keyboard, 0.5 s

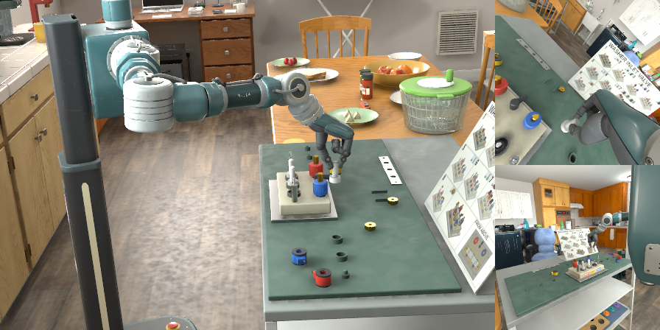R 172 587 1484, 2 100 0, 98 -2 21, 0, tips 17 36 124, 16 58 125, 7 45 62, -10 42 56, -22 41 51. Base. Camera 1548, -2 36 93, 100 5 0

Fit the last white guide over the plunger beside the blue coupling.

> a77 f3 w63 q6 x1 thumb -2 1 0
